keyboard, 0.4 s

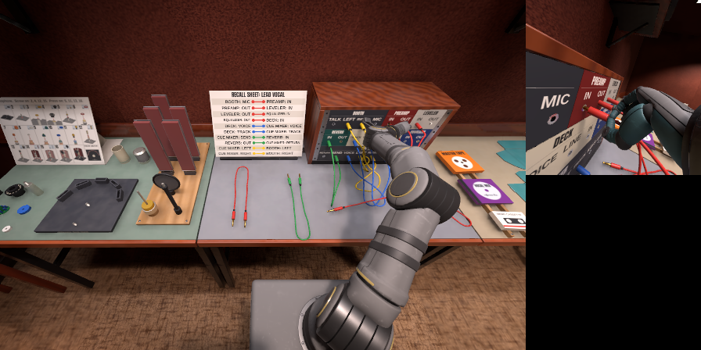R 509 486 647, 36 72 60, 87 -49 8, 0, tips 15 31 90, 16 42 91, 6 37 54. Base. Head 0 49. Camera 710, 0 75 66, 100 0 0

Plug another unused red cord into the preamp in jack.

> a1 w9
